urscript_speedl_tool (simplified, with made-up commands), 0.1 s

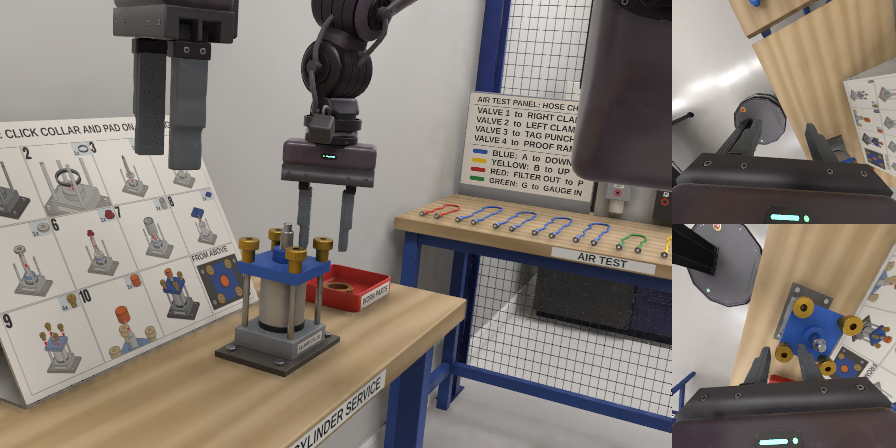R 0 214 883, 0 100 0, -100 0 4, 38. L -117 66 521, 0 100 0, -54 0 84, 62. Base. Camera 358, 2 21 98, 100 -8 0

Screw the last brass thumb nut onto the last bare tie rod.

right: speedl(in_tool([0.000, 0.000, 0.000, 0.00, 0.00, 0.00]), a=5)
right: rq_move(255)
left: speedl(in_tool([0.000, 0.000, 0.000, 0.00, 0.00, 0.00]), a=5)
left: rq_move(112)
set_base([0.000, 0.000, 0.00])
